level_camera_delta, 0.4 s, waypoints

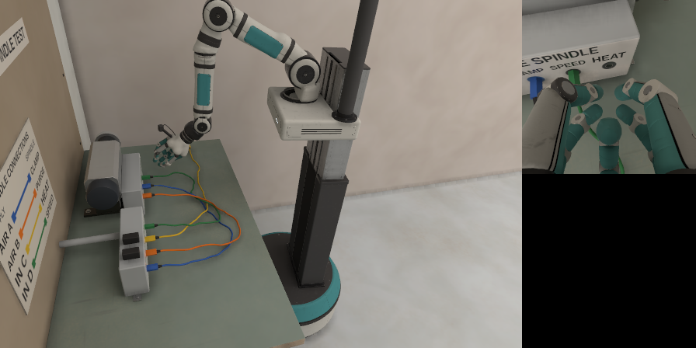R -365 798 1241, -70 71 -7, 52 57 64, 25, tips 0 -25 147, 23 -8 147, 10 13 146, 12 -17 93, -15 -5 147. Base. Camera 904, 4 56 83, 100 -7 0

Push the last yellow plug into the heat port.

R528498604502551497501t500500500i500500500m500500500r500500501l499500500
